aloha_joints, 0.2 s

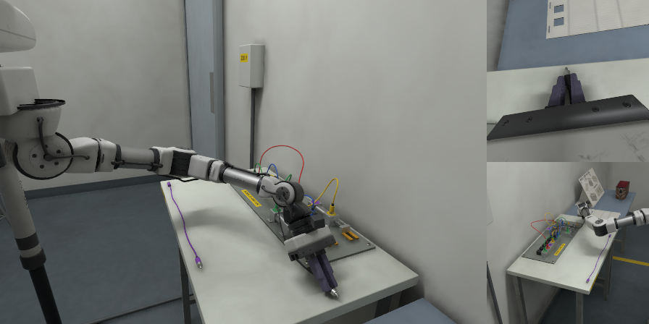R joints -27 73 90 85 -93 -49 -149, 804 -319 872, 11 -68 -72, -99 -15 -1, 12. Torso joints 676. Base. Camera 431 -699 1335, 37 87 -33, 92 -38 1
[-0.467, 1.275, 1.566, 1.489, -1.630, -0.857, -2.601, 0.11, 0.676, 0.000, 0.000, 0.000]

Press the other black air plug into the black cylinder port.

[-0.471, 1.374, 1.548, 1.542, -1.613, -0.913, -2.634, 0.00, 0.676, 0.000, 0.000, 0.000]
